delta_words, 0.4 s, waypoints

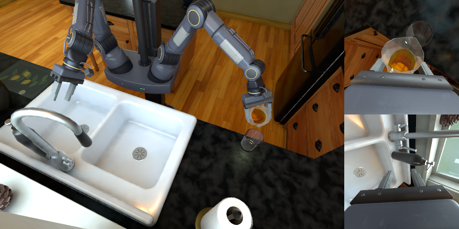R -424 533 468, -43 67 -60, -30 -74 -61, 53. L 405 655 474, 31 86 -41, -95 29 -11, 79. Camera 779, 2 81 59, 100 -2 0

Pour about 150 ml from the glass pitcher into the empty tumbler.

R right 0 tipaway 0 open 1 L left 2 up 1 near 3 tipaway 2 ccw 1 tipright 1 close 9
